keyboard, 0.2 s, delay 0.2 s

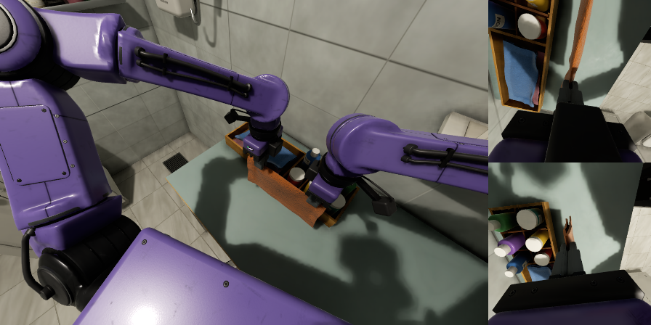R 175 395 173, 1 100 1, -66 1 -75, 4. L 47 393 285, 2 100 1, -65 2 -76, 4. Base. Head 22 54. Camera 1391, 0 81 59, 100 0 0

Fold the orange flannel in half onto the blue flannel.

R> a21 r2 w25 i1 e1 x1 L> a19 r2 w27 i1 e1 l1 x1
